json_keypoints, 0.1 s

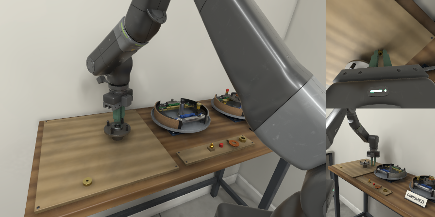R 451 466 19, 0 0 -100, 95 -32 0, 13. Base. Camera -142 242 386, 90 9 -43, 15 -99 9
{"arm": {"points": [451.3, 465.5, 139.2, 435.5, 470.9, 19.2, 466.7, 460.5, 19.2]}, "base": [0.0, 0.0, 0.000]}

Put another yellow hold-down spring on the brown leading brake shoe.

{"arm": {"points": [451.2, 465.1, 142.7, 441.6, 468.7, 22.7, 460.8, 462.3, 22.7]}, "base": [0.1, -0.1, 0.000]}
